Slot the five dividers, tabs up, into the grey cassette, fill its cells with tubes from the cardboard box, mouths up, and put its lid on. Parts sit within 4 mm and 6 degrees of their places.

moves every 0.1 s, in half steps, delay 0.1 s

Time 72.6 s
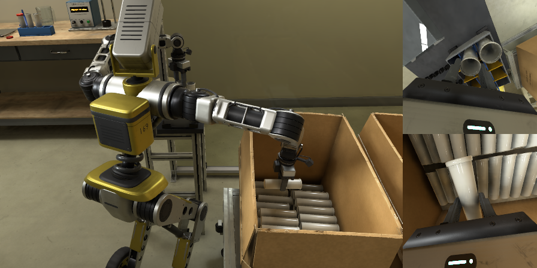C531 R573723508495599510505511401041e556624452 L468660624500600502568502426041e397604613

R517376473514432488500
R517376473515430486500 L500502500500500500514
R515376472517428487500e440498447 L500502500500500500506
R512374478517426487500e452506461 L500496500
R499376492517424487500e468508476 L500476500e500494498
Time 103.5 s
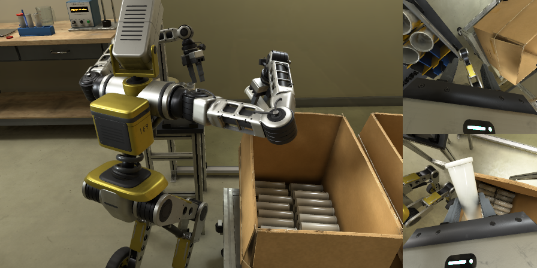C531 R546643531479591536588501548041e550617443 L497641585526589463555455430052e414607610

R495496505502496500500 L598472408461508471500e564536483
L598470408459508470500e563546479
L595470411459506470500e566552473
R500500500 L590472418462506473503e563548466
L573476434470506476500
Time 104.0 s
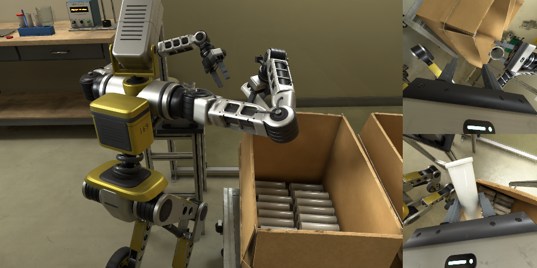C531 R545642532478590537586500550041e550617444 L521634563541563434536422448056e429616605

L553482451479504482500
L532490471486500489500
L517494485493500495500
L507498495496500497500
L502500498
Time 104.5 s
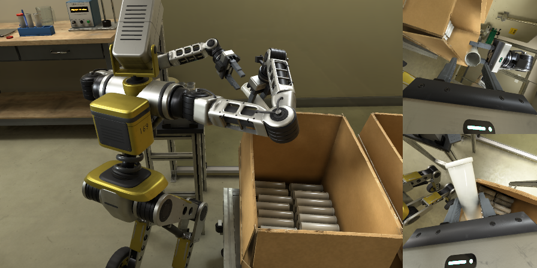C531 R545642532478590537586500550041e550617444 L534629551546543422522410463059e439624599

hold
hold
hold
L504504487
L511506473500500500497
L517512462498502500507
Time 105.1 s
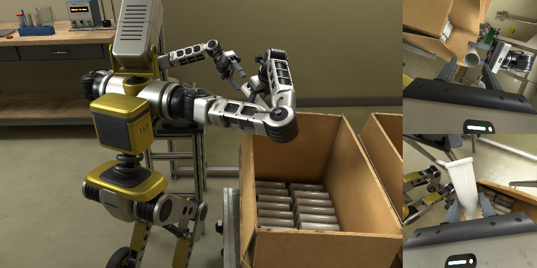C531 R545642532478590537586500550041e550617444 L535629549546542422522409464059e440624598

L519516461498502498505
L515514470
L509508481500500500504
L506504491
L501502496500500500479
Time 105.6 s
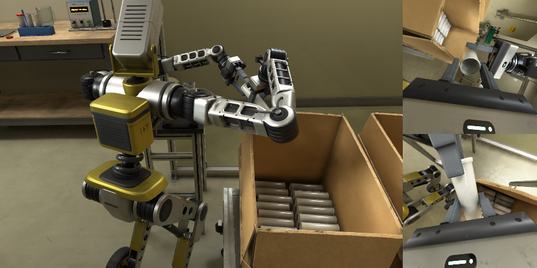C531 R545642532478590537586500550041e550617444 L539632541546541421521409464049e444626594

hold
hold
L500500500
R502500500500500500517
hold
R500500500
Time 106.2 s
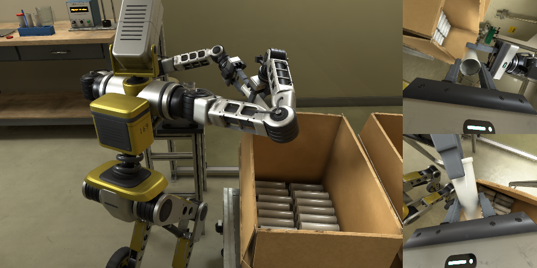C531 R545642532479590537586500550058e550617444 L539633541546542421521409464041e444626594

hold
R500502498 L499498504
R509508481 L491490519
R521518463 L477480539502498500500
R540530444500508502500 L457468557507498505500e459470535
R559540431501518504500 L438462572512498510500e448452542
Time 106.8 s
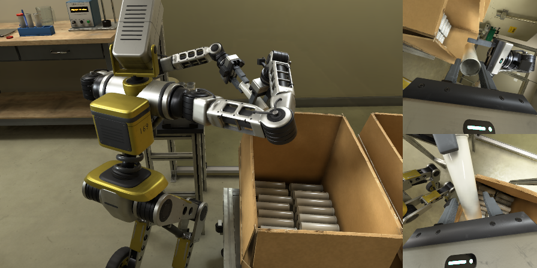C531 R548644528478590537586500550058e546616440 L537630545546542422521409464041e442625596

R577542430505534509500 L422462576522496516500
R592540439504550511500 L411462576531494522500
R600540442504558513500 L405462577534494526500
R601542445504560513500 L403466576536494527500e436424515
R600550451504564513500e493504495 L403474578538494527500e440426508
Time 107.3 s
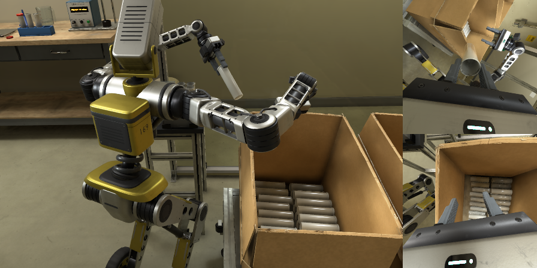C531 R573657509487587548599509511058e533613428 L512619568539569439540427444041e421605607

R598562461502570513503 L399480580539494529500e441436502
R591580478498572514500 L396488581541492532500e441446498
R580592494495572515496 L396494585541492532500e442454496
R565602513492570513500 L396504585539492529500e441468498
R550608527490568512500 L398514585536494527500e439480501
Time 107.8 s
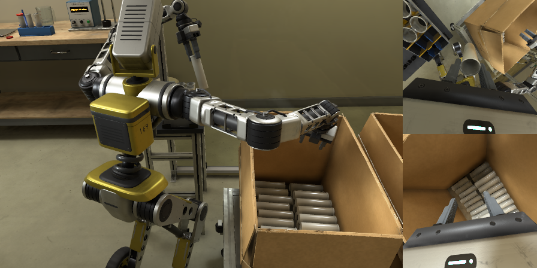C531 R598678502508587548582522448056e539614433 L483615590520594472560466427041e404591607

R536610539490564512500 L402522584530494524500e438490503
R528610546488560512500 L411526578527494521500e439494501
R524610549488558512500 L428524562522496516500e448492497
R522612551488558512497 L447518546514498511500e459484491
R522612551488558512500 L469512527509498508500e475488494
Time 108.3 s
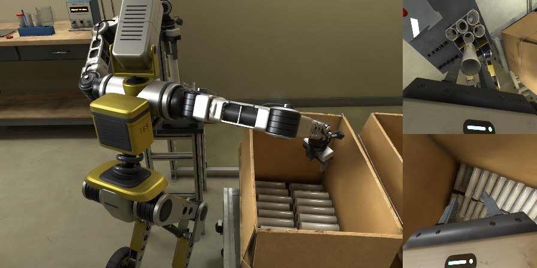C531 R606705511520593531542521412056e553618448 L461620608504600496567494426041e391589607

R520610548488558512500 L485506514e490496498
R515610543490548508500 L495502507502500502500
R509604538493536507500
R501586527495520503500 L500500500
R495564517
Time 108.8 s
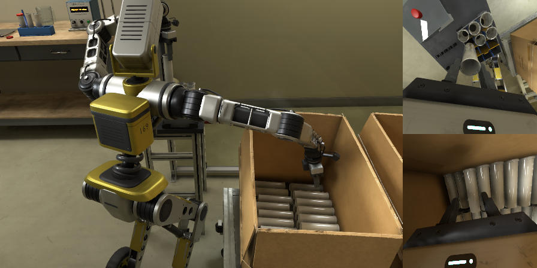C531 R612735521520597512495513401053e563637473 L456622612500600500567500426041e387587606

R494538511500502500500
R497520508
hold
R500504502
hold
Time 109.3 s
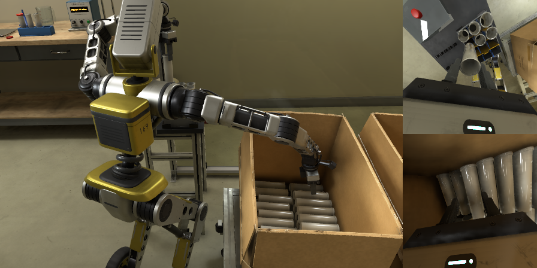C531 R611745524520597510492512401053e562643480 L456622612500600500567500426041e387587606

R498500502
hold
hold
hold
R498518502 L498524487513500498500
